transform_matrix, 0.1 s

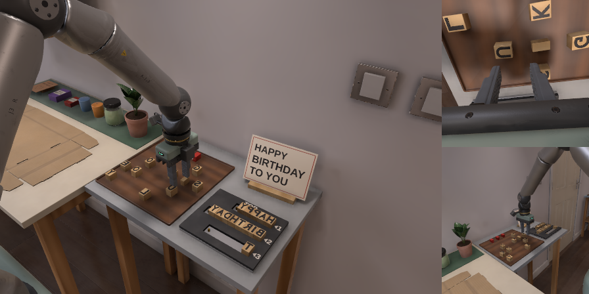R 541 18 64, 0 0 -100, 100 -4 0, 38. Base. Camera 15 -483 645, 68 48 -56, 58 -81 2
matrix: 0.044 0.999 0.002 0.541 0.999 -0.044 -0.003 0.018 -0.003 0.002 -1.000 0.064; gripper: 0.038
base: 0.000 0.000 0.000

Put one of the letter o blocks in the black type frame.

matrix: 0.053 0.999 0.003 0.554 0.999 -0.053 -0.003 0.069 -0.003 0.003 -1.000 0.064
